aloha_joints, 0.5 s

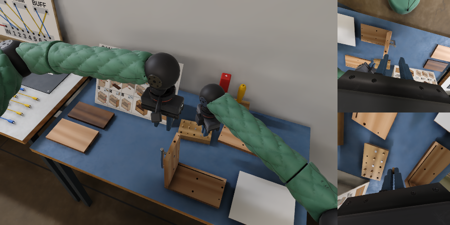R joints 64 38 -72 102 70 -94 -70, 770 -138 130, 1 0 -100, -77 -64 -1, 6. L joints 84 28 -78 120 90 -101 -88, 596 -30 339, -1 0 -100, 0 100 0, 30. Torso joints 753. Base. Camera 181 -216 931, 60 24 -76, 37 -93 0
[1.473, 0.486, -1.364, 2.098, 1.577, -1.755, -1.540, 0.27, 1.114, 0.669, -1.261, 1.782, 1.213, -1.647, -1.220, 0.06, 0.753, 0.000, 0.000, 0.000]

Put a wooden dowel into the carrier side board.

[1.473, 0.486, -1.364, 2.095, 1.577, -1.755, -1.543, 0.27, 1.013, 0.796, -1.288, 2.032, 1.167, -1.621, -1.163, 0.00, 0.753, 0.000, 0.000, 0.000]
